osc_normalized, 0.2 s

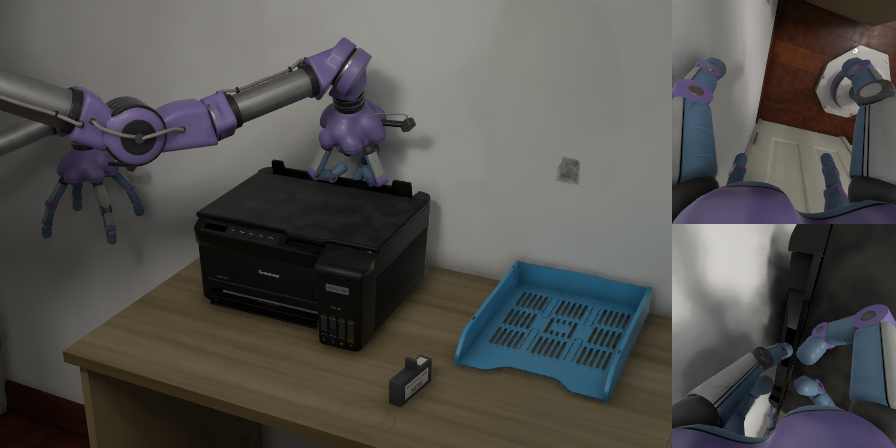R 835 -291 198, 30 26 -92, -95 12 -27, 10, tips 0 5 176, 34 0 132, 0 35 132, -34 0 132. L 470 259 -11, 0 0 -100, 0 -100 0, 195, tips 0 110 179, 110 0 179, 0 -110 179, -110 0 179. Camera -202 -1816 919, 49 77 -41, 84 -54 -1

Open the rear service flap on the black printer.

[-0.007, -0.009, 0.073, 0.000, 0.000, -0.001, 0.97, 0.000, -0.006, 0.001, 0.000, 0.000, 0.000, 0.000, 0.000, 0.000, 0.000, 0.000, 0.000, 0.002, -0.005, 0.000, 0.000, 0.000, -0.001, -1.00, 0.000, 0.000, 0.000, 0.000, 0.000, 0.000, 0.000, 0.000, 0.000, 0.000, 0.000, 0.000]
